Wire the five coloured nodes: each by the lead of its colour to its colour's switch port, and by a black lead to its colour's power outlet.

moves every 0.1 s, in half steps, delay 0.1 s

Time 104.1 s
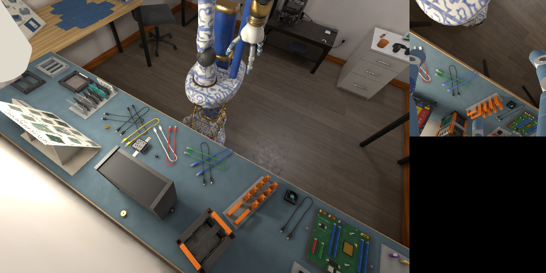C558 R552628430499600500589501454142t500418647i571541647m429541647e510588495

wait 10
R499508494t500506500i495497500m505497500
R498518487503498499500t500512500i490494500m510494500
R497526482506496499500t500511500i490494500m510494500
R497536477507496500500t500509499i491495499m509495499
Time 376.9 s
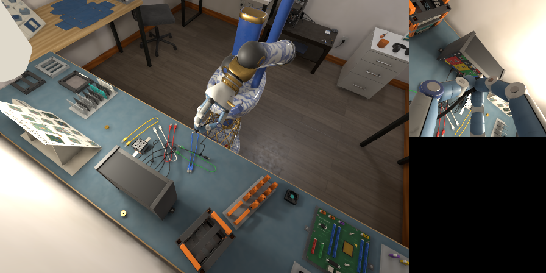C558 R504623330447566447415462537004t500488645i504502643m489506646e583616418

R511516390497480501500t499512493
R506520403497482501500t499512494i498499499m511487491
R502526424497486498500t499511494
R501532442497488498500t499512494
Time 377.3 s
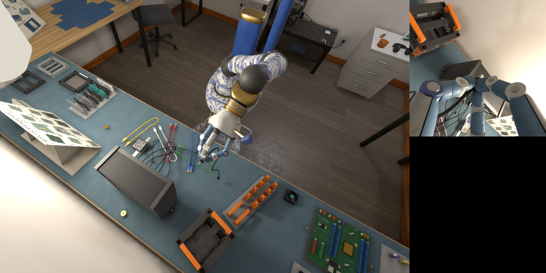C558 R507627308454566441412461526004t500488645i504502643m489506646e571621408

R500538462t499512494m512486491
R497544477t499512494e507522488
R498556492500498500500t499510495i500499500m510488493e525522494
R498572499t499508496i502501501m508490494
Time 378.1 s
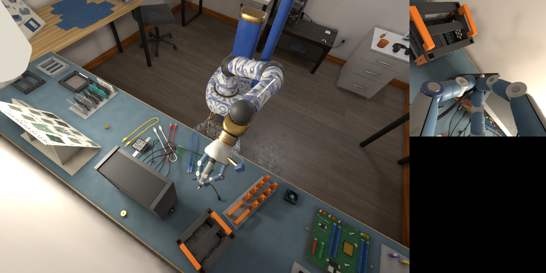C558 R507654302457566438410462522005t500488646i506503644m489506646e581628407

R479608553t500506497i497499498m507493496
R471614562500502500500t499507496m507492495
R463618569t499509496i497498498m508490494e496478514
R455616566t499510495i496497497m510489493e475478503
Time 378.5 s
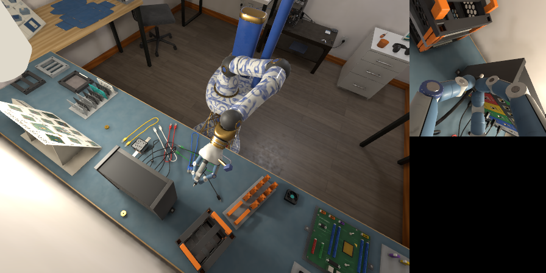C558 R502678313457565437410463522005t500488645i504502643m489507646e584625411

R448612562t499511494i494496496m511488492e461488490
R444606553t499511494m512488491e471520471
R446594538502500501500t499511494
R450580521502500501500t499508496i501500501m508491494
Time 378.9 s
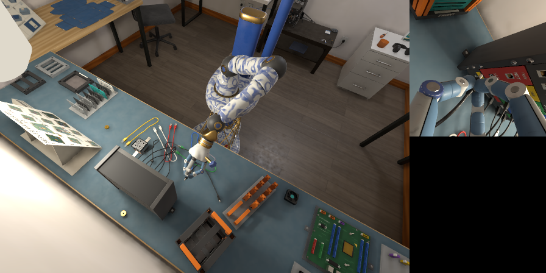C558 R492701325457565437410463523003t500488645i503501642m489506645e578628405

R453570508t499508496
R457560497t499508496
R463552487t499508496
R469542481t499509495i499499499m509489493
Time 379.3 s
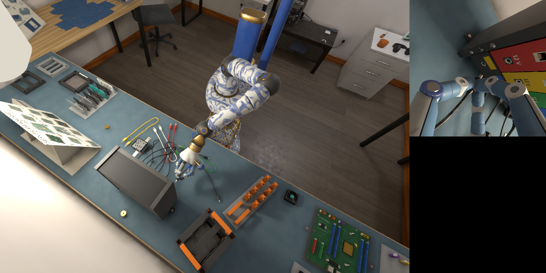C558 R482716326457565438410462522004t500488645i503501642m489507645e574641397

R478530479t499511494i497498498m510488492
R485520482t499510495i499499499m509489493
R492510490t499508496i501500501m508490495
Rt499508496
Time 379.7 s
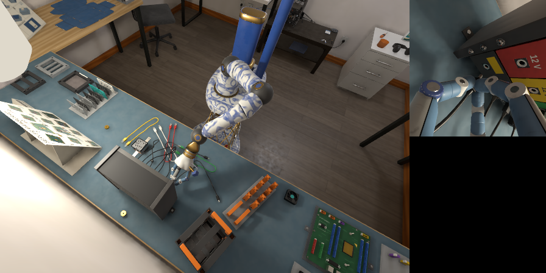C558 R478722322457565438410462522003t500488645i503501642m489507645e570646394

Rt499508496m508490494
Rt499506497i502501501m506492495
Rt499505498i503501502m504494497
Rt499505498i503501501
